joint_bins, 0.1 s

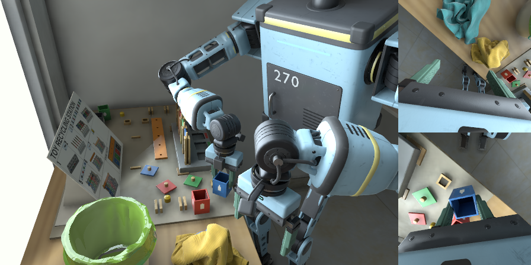R joints 75 28 -95 112 -120 83 67, 336 -76 84, -1 1 -100, -34 94 1, 49. L joints 92 37 -74 86 80 -98 47, 535 227 268, 0 0 -100, 0 -100 0, 110. Torso joints 490. Base. Camera 908 465 771, -55 -64 -54, -76 65 1

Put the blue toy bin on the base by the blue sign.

130 142 125 141 127 127 114 90 128 128 128 128 128 128 128 255 128 128 128 128
